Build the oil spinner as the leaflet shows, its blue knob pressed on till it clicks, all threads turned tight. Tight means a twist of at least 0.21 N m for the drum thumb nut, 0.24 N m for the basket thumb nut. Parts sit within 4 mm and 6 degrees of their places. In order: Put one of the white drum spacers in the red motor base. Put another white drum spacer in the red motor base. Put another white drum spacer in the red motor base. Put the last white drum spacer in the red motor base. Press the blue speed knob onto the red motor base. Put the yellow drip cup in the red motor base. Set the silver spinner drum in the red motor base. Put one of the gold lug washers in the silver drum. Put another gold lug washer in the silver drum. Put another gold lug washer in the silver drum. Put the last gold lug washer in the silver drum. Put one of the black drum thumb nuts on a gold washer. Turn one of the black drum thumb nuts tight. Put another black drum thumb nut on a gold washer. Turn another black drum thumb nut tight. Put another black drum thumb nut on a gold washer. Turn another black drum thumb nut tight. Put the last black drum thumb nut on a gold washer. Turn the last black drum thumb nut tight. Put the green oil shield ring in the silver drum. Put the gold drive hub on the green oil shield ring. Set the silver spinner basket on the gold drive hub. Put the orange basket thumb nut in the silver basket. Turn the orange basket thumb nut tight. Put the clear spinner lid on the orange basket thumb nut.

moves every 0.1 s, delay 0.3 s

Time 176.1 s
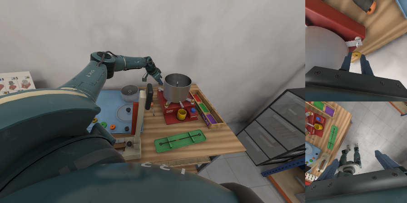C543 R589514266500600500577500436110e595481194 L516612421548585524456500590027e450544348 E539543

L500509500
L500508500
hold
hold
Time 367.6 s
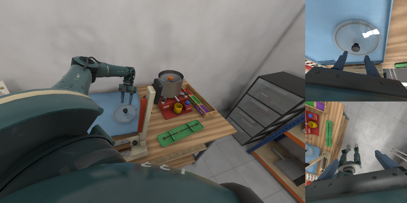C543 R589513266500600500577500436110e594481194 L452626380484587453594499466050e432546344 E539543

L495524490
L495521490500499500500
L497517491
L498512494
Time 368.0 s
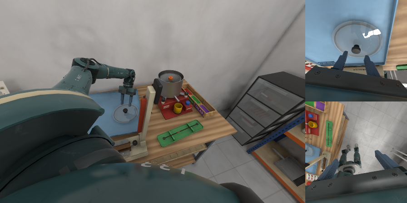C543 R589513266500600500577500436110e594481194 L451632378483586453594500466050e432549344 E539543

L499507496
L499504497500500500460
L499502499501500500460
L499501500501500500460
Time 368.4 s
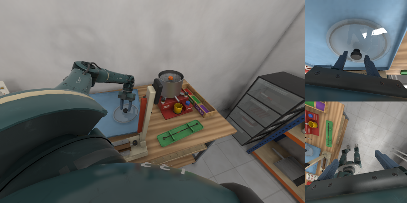C543 R589513266500600500577500436110e594481194 L450639374483586453594500467050e431551343 E539543

L500500501500500500464
hold
hold
L500497500
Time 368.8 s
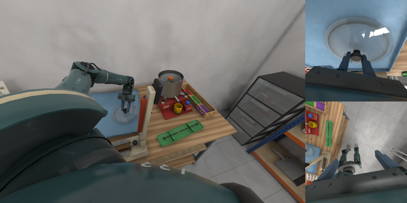C543 R589513266500600500577500436110e594481194 L449640374484587453594500467033e430551343 E539543

L500484500
L500468500500502500500
L500451500500509500500
L499441500499517500500
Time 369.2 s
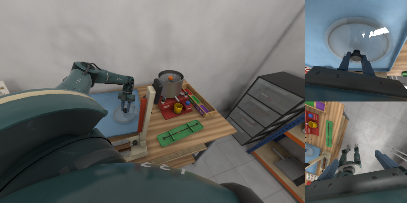C543 R589513266500600500577500436110e594481194 L449639374483587453594500467033e430551343 E539543

Re501500500 L499439502499525500500e489476495
L502441505499530500500
L509446510499532501500
L516454514499533501500
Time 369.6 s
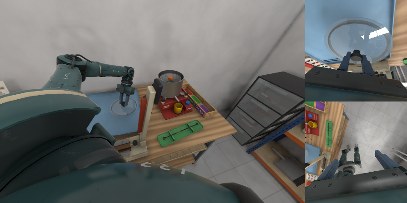C543 R589513266500600500577500436110e594481194 L449619374477587456589500454033e423543341 E539543

L522462518500533500500
L526467521500533500500
L529470523500534500500
L531473523500533500500
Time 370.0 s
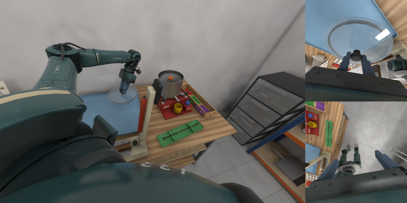C543 R588514266500600500577500436110e595481194 L453596378459587472557500418033e424535341 E539543

L534476524500533500500e525484505
L536478524500533500500e525485504
L538480523500534500500e522487502
L540483521500534499500
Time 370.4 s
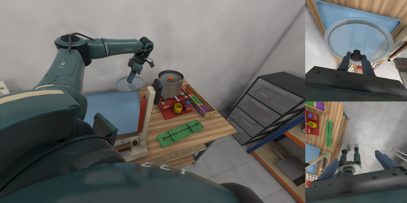C543 R589514266500600500577500436110e594481194 L465582388450587496509500400033e434529344 E539543

L542486521500534500500
L543489520500533500500
L545491518500533500500
L546493517500533500500
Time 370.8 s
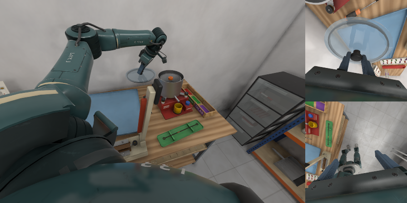C543 R589514266500600500577500436110e594481194 L482574398455587521458500409033e444523345 E539543

L547495516500534500500
L548497515500534499500
L547498514500533499500
L546500513500533500500
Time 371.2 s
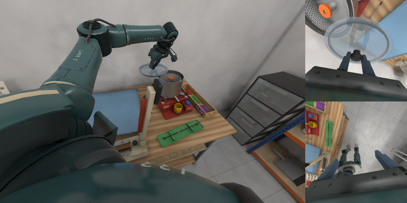C543 R589514266500600500577500436110e594481194 L505569407473586542415500447033e456521346 E539543

L540504511500532500500
L530510508500527499500
L517518504500517499500
L505522501500507500500
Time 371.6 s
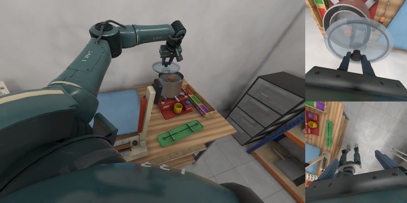C543 R589514266500600500577500436110e594481194 L523568412494587550401500489033e462522346 E539543

L500515500500502500500
hold
hold
hold
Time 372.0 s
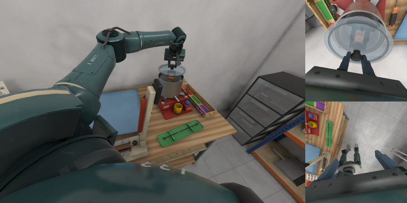C543 R589514266500600500577500436110e594481194 L532576415508587549401500517033e464527347 E539543

L498508500
L498516500
L499517500
L500512500
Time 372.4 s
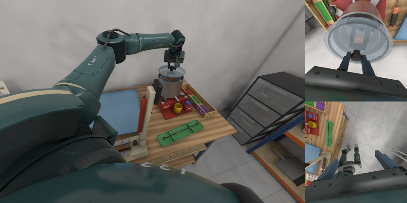C543 R589514266500600500577500436110e594481194 L532577415509587549401500517033e464527347 E539543

L500509499
L500508499
L500505500
hold
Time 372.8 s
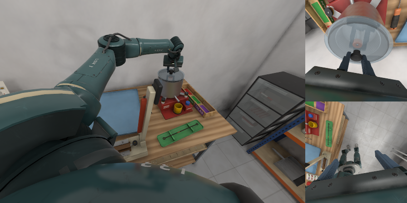C543 R589514266500600500577500436110e594481194 L531584414509587549401500516033e463531347 E539543

hold
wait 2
L500501500500500500518
hold
hold
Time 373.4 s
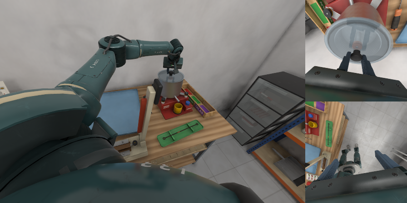C543 R589514266500600500577500436110e594481194 L531586414509587549401500517033e463531348 E539543

hold
L500498500
L500488500
L500477500
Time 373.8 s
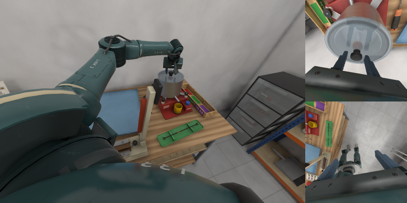C543 R589514266500600500577500436110e594481194 L531586415509587549401500517051e463531348 E539543

L500467499e500483497
L500462499
L500460500
L500463501
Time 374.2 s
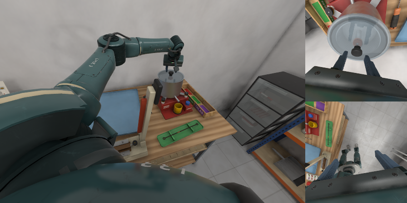C543 R589514266500600500577500436110e594481194 L531579414509587549401500517051e463527347 E539543

L500471500
L500481500
L500490500
L500497500
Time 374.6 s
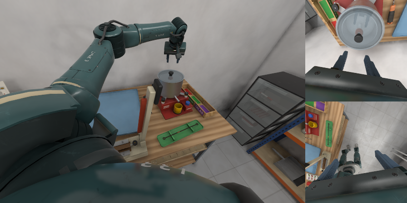C543 R589514266500600500577500436110e594481194 L531564415509587549401500517051e464522346 E539543

hold
hold
hold
hold
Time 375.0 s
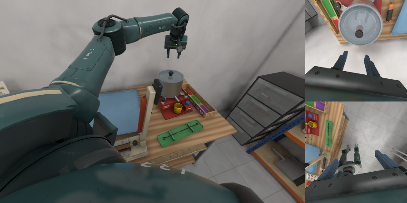C543 R589514266500600500577500436110e594481194 L531558414508587549401500516051e465520345 E539543

hold
hold
hold
hold
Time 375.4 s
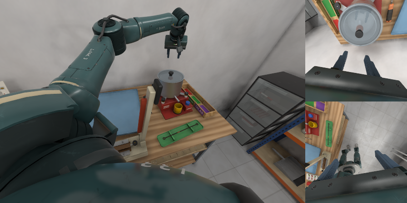C543 R589514266500600500577500436110e594481194 L531558414508587549401500516051e465520345 E539543

hold
hold
hold
hold
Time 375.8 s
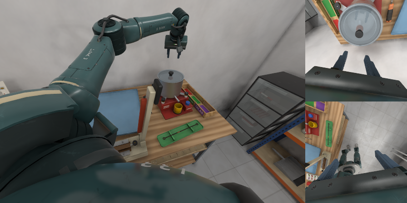C543 R589514266500600500577500436110e594481194 L531558414508587549401500517051e465520345 E539543

done
